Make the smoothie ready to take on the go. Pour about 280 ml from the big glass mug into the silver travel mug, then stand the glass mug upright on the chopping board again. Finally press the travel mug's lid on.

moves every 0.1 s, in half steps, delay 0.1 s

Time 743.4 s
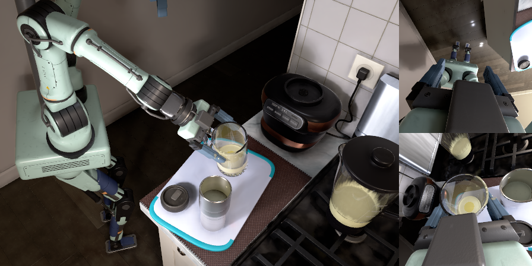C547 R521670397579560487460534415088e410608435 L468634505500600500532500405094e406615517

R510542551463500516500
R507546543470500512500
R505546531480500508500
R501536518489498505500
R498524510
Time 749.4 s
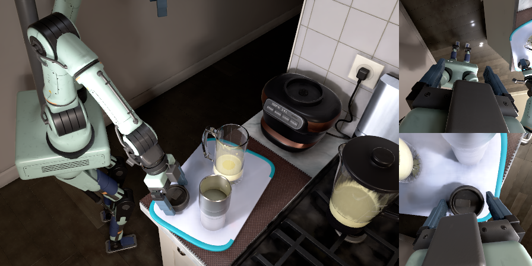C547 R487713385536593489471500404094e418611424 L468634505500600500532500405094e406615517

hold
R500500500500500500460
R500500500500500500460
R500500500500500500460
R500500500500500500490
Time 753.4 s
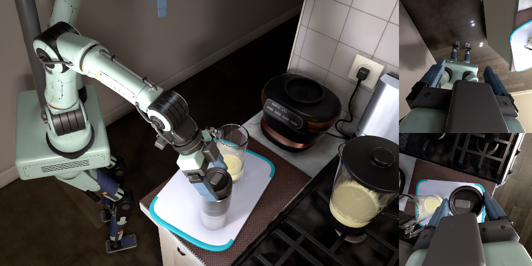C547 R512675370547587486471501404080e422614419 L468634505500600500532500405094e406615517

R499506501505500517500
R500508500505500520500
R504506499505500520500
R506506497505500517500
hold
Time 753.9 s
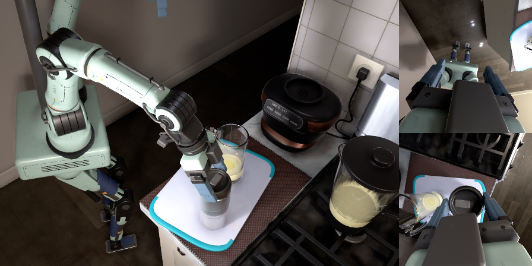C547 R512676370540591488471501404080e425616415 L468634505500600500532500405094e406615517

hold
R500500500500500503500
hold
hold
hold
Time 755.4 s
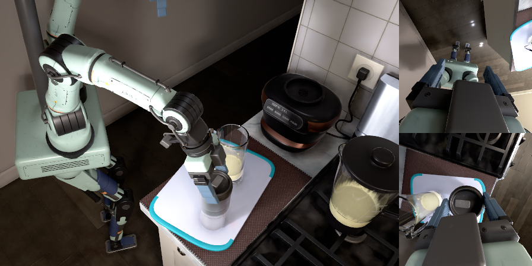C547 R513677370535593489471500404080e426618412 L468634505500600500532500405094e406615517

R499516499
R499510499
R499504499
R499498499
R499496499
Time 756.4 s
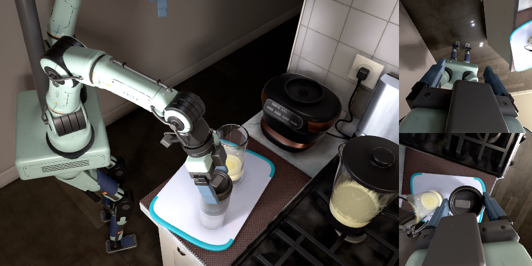C547 R512677370533594490471500404080e427618411 L468634505500600500532500405094e406615517

hold
R499500501
R499506501
hold
R500502500500500500514
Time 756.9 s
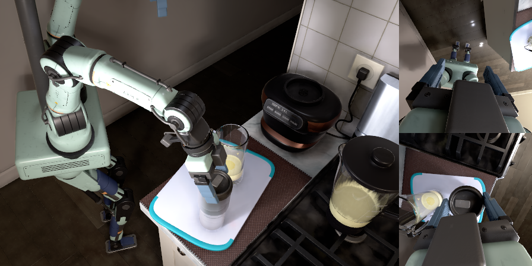C547 R512677370533594490471500404080e427618411 L468634505500600500532500405094e406615517

R500500500
hold
hold
hold
hold
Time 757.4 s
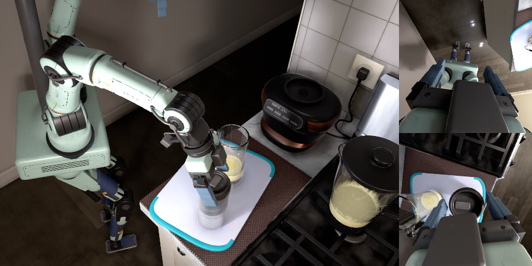C547 R512677370534594490471500404094e427618411 L468634505500600500532500405094e406615517

hold
R496492501
R493480501
R484458504
R474438508499500499500
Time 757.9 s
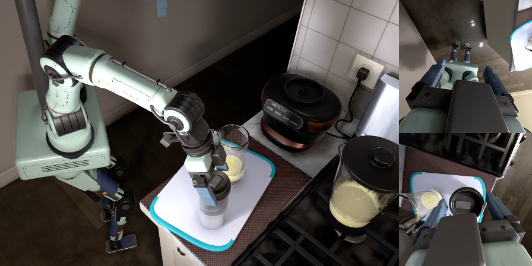C547 R512676370534594490471500404094e427618412 L468634505500600500532500405094e406615517

R463418513496500493500
R453406520493500490500
R448408521492500486500
R451418521492500486500e460470580
R463438516493500487500
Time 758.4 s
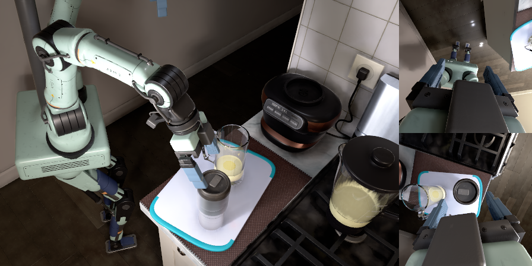C547 R505661372538592487471499404094e420613421 L468634505500600500532500405094e406615517

R474458511495500491500
R486478505
R493490501
R497496500
hold
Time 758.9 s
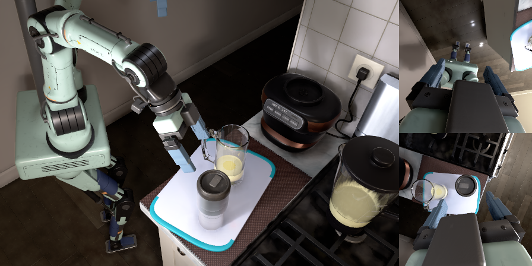C547 R500653375543589484471497404094e416610430 L468634505500600500532500405094e406615517

hold
hold
hold
hold
hold
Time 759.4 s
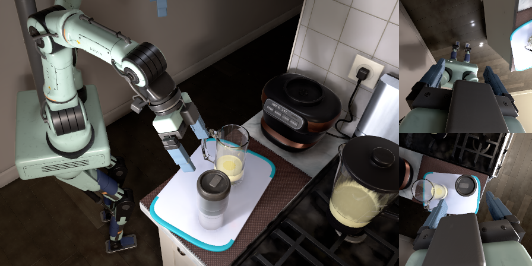C547 R500652375543589484471497404094e416610431 L468634505500600500532500405094e406615517

hold
hold
hold
hold
hold
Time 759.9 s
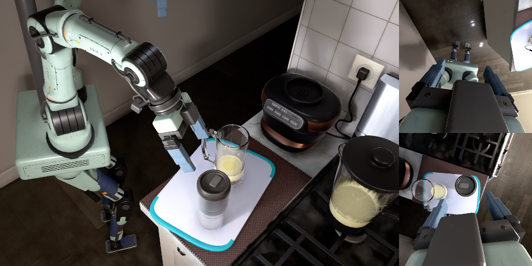C547 R500652375543589484471497404094e416610431 L468634505500600500532500405094e406615517

hold
hold
hold
hold
hold
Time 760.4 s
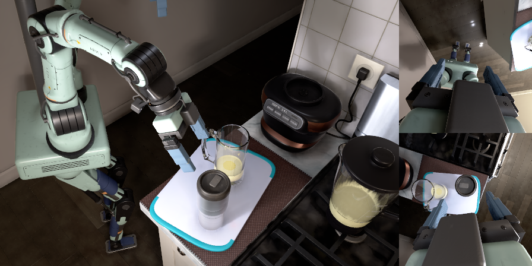C547 R500652375543589484471497404094e416610431 L468634505500600500532500405094e406615517

done
